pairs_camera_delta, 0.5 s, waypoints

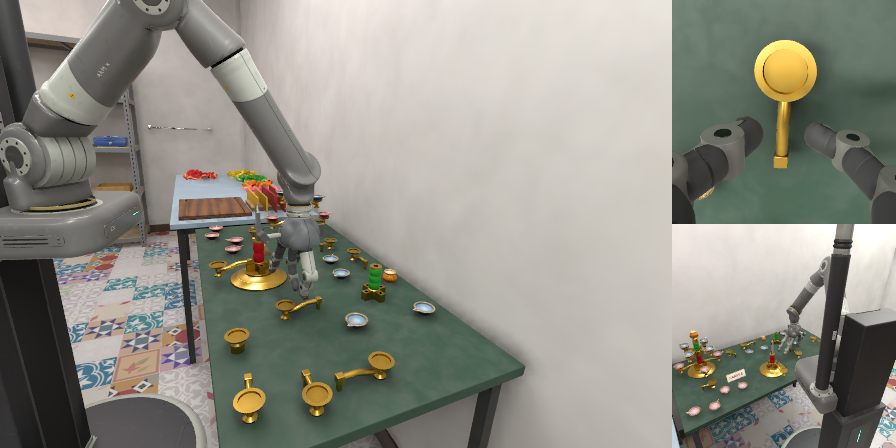R -90 153 805, -1 98 21, -49 -19 85, 30, tips 0 -28 176, 30 122 159, 0 26 178, -30 125 157. Base. Camera 455, 5 -96 -28

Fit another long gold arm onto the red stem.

position x=+1 y=+44 z=+11 rotation rx=-0.1 ry=+0.0 rz=-0.4 grip=+1 thumb thumb_x=+0 thumb_y=+0 thumb_z=+0 index index_x=+0 index_y=+2 index_z=-2 middle middle_x=+0 middle_y=+0 middle_z=+0 ring ring_x=+0 ring_y=+0 ring_z=+0
